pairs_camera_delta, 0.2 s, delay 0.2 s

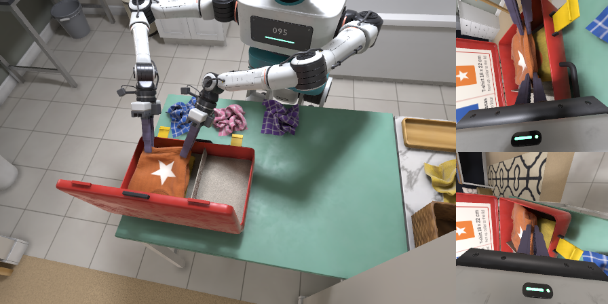R -279 -12 1013, -1 97 25, 20 -24 95, 8. L -149 4 991, -41 86 31, 20 -24 95, 7. Base. Camera 932, -9 -50 -86

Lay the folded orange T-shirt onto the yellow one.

R: position x=+2 y=-5 z=+9 rotation rx=-0.5 ry=-0.4 rz=+0.3 grip=-1 | L: position x=+2 y=-6 z=+9 rotation rx=-0.6 ry=-0.2 rz=-0.4 grip=-1 | base forward=+0 left=+0 turn_left=+0.0
